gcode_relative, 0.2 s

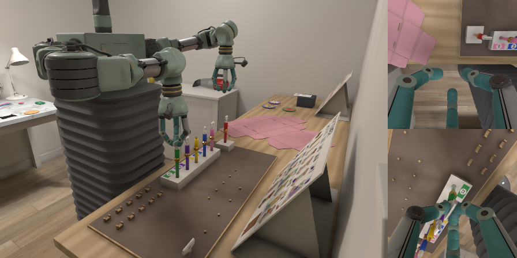R 414 -80 965, 6 0 -100, -100 2 -6, 1, tips 0 -11 146, 6 5 145, -4 5 144. L 365 349 1058, 0 0 -100, 50 -86 0, 35, tips 0 26 147, 22 -13 146, -22 -13 146. Base. Camera 846 -640 1274, -51 78 -35, 84 54 0

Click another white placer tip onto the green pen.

T1 G91 G1 X-0.9 Y0.2 Z-4.6 A0.0 B0.0 C0.0 S14.8
T2 G91 G1 X0.0 Y0.0 Z0.0 A0.0 B0.0 C0.0 S35.3
